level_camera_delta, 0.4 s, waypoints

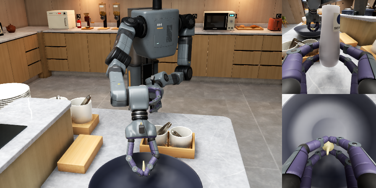R -2 582 767, 5 83 -55, -100 0 -9, 0, tips 23 -8 175, 22 8 173, -22 9 176, -22 -12 173. L 6 534 1222, -38 23 -89, -92 0 39, 50, tips 22 36 175, 22 -33 175, -22 -37 175, -22 38 175. Camera 666, -1 36 93, 100 2 0

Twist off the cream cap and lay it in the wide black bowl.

R501530497t491499500i499490495m500495498r500513494 L499500500499500500485t500474491i500534489m500540486r500458484
